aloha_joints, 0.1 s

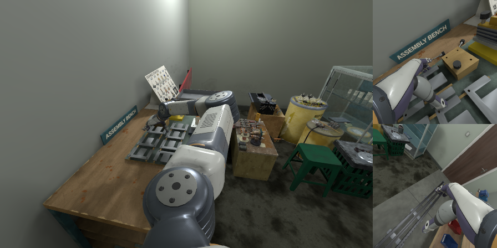R joints 96 15 -73 84 -121 94 -117, 624 2 276, 0 0 -100, 100 0 0, 96, tips 15 -12 123, 21 106 124, 4 106 125, -13 107 122, -28 104 102. L joints 97 58 106 73 -107 -30 31, -10 880 48, 10 23 -97, 88 -48 -2, 96, tips 16 9 123, 24 -128 112, 4 -110 127, -13 -106 122, -34 -112 97. Torso joints 672. Base. Head 83 31. Camera 60 90 556, 10 85 -52, 99 -12 0
[1.695, 1.020, 1.852, 1.276, -1.860, -0.516, 0.547, 1.00, 0.016, 0.009, 0.123, 0.024, -0.128, 0.112, 0.004, -0.110, 0.127, -0.013, -0.106, 0.122, -0.034, -0.112, 0.097, 1.678, 0.254, -1.271, 1.459, -2.105, 1.645, -2.037, 1.00, 0.015, -0.012, 0.123, 0.021, 0.106, 0.124, 0.004, 0.106, 0.125, -0.013, 0.107, 0.122, -0.028, 0.104, 0.102, 0.672, 0.000, 0.000, 0.000, 1.450, 0.549]

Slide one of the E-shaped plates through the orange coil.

[1.712, 0.909, 1.784, 1.343, -1.874, -0.574, 0.598, 1.00, 0.015, 0.003, 0.124, 0.023, -0.128, 0.112, 0.004, -0.106, 0.128, -0.012, -0.102, 0.123, -0.035, -0.115, 0.094, 1.673, 0.257, -1.273, 1.463, -2.107, 1.642, -2.034, 1.00, 0.015, -0.012, 0.123, 0.021, 0.106, 0.124, 0.004, 0.106, 0.125, -0.013, 0.107, 0.122, -0.028, 0.104, 0.102, 0.675, 0.000, 0.000, 0.000, 1.449, 0.549]
